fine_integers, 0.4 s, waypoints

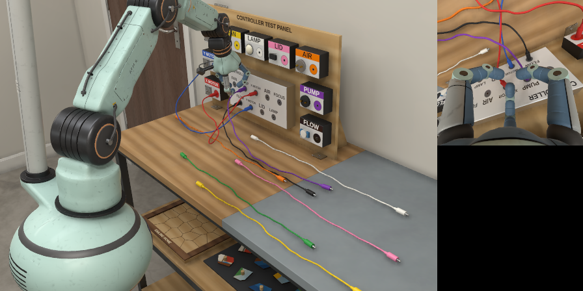R 628 267 174, 31 8 -95, 76 57 30, 22, tips 0 -19 133, 17 10 133, -16 9 133. Base. Camera -428 -1063 828, 53 72 -45, 79 -62 -7
62801,26689,17401,13134,25639,3108,2226,0,-1935,13294,1691,966,13279,-1611,923,13272,0,0,0

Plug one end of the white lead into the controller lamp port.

63902,22821,17375,5480,29639,2167,2227,0,-2000,13280,1687,975,13271,-1605,903,13265,0,1,0
